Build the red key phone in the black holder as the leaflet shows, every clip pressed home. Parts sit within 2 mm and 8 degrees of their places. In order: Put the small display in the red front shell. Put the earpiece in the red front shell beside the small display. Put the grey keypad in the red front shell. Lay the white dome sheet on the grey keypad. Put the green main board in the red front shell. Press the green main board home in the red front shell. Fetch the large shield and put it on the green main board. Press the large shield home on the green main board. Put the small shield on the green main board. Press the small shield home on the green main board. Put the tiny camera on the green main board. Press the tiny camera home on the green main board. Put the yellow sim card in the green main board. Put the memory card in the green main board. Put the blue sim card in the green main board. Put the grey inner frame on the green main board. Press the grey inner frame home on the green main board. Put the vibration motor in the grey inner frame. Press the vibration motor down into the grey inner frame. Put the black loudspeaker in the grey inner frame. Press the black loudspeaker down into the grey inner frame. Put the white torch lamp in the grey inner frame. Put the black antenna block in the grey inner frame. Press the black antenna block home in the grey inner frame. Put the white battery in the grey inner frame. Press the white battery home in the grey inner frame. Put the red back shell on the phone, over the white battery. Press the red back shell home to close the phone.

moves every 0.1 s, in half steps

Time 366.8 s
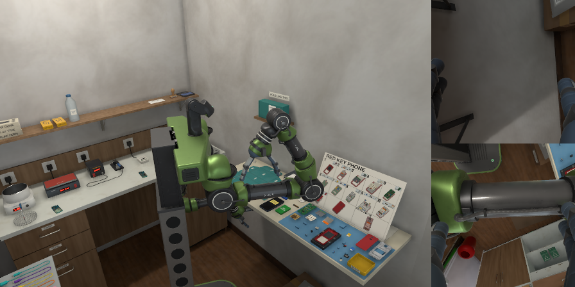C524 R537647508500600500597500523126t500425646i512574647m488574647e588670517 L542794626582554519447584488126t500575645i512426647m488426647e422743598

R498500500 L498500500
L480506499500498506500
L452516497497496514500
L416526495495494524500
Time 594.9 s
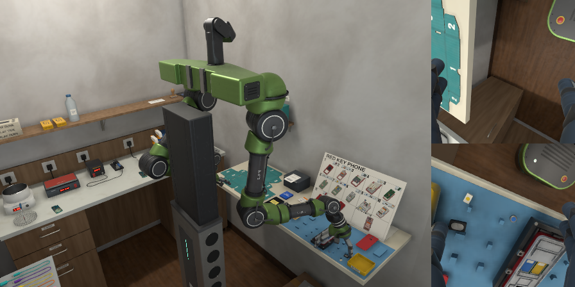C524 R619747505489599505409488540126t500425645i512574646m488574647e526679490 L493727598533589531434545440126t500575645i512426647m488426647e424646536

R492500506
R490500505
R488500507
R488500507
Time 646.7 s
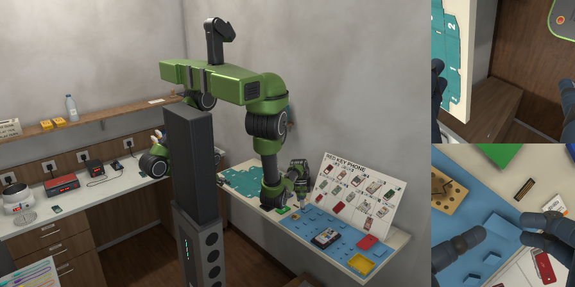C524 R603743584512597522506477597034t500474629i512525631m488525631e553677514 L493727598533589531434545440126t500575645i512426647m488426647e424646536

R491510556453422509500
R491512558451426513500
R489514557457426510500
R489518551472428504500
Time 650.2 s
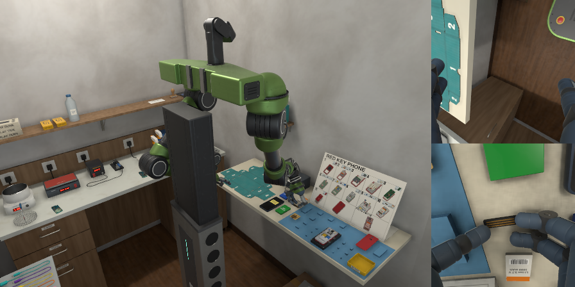C524 R600754597502600497447503584022t500478629i512521631m488514631e559666539 L493727598533589530434545440126t500575645i512426647m488426647e424646536

Rm500495500
Rm500495500
Rm500495500
Rm500495500
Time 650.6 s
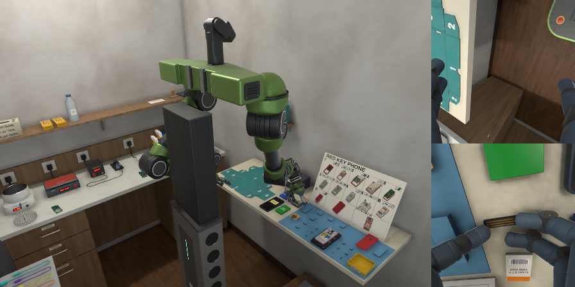C524 R601754597502600498447503585019t500478629i512521630m488508631e559666539 L493727598533589530434545440126t500575645i512426647m488426647e424646536

Rt500502500i500499500m500500499
Rt500504498i500497499m500499498
hold
hold
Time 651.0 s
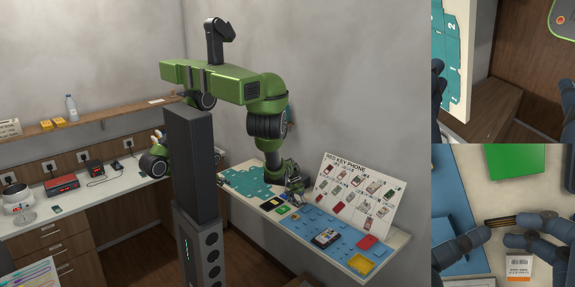C524 R601754596502600498447503585017t500479629i512521631m488506629e559666539 L493727598533589530434545440126t500575645i512426647m488426647e424646536

Ri500496499
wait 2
R498496498
R498494498
R498488498
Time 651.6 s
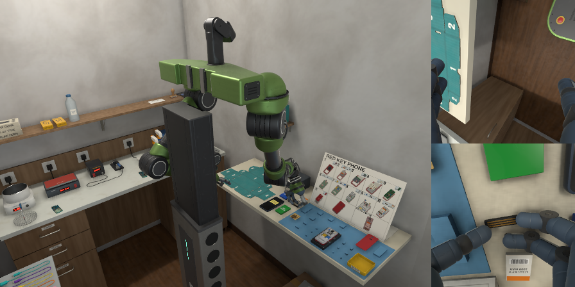C524 R600753597502600498447503585017t500479629i512522631m488506629e559666539 L493727598533589530434545440126t500575645i512426647m488426647e424646536

R500484496
R501478484
R504472466500500498500
R508470434
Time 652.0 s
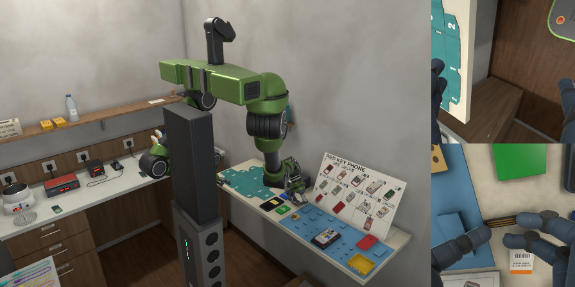C524 R601750594502600498447503585017t500479629i512522631m488506629e558668536 L493727599533589530434545440126t500575645i512426647m488426647e424646536

R512472405500502498500t500503499i500495497
R515476377500502498500
R516478361
R517482353500502498500
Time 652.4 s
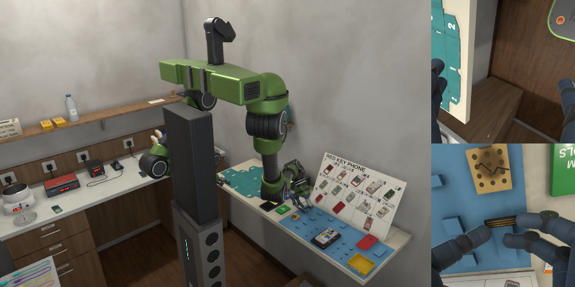C524 R603746577503600498447503585017t500479629i512521631m488506629e554675520 L493727598533589530434545440126t500575645i512426647m488426647e424646536

R517486351500504496500
R517490351
R517492351
R519494351498502498500
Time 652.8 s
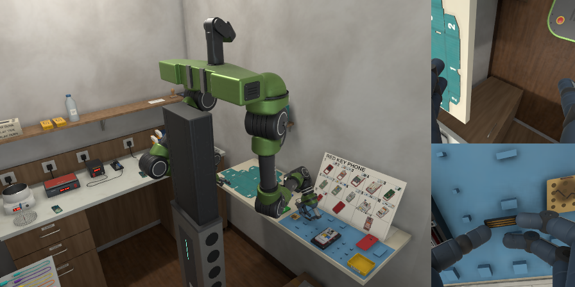C524 R606745554504600499449503586017t500479629i512521630m488506629e546679502 L493727598533589531434545440126t500575645i512426647m488426647e424646536

R517496353498502498500
R516498357498504496500
R516502365
R513504387
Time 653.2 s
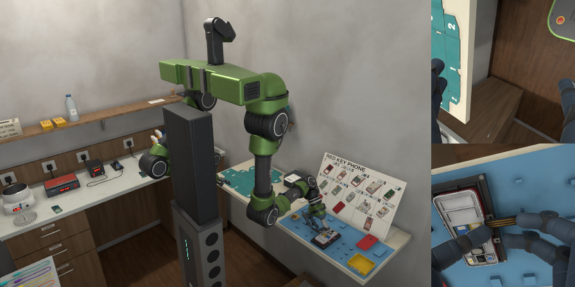C524 R609745535505600498450504587017t500479629i512521630m488506629e537680491 L493727598534589531434545440126t500575645i512426647m488426647e424646536

R509506410
R506508438500500498500
R504510460
R503508478
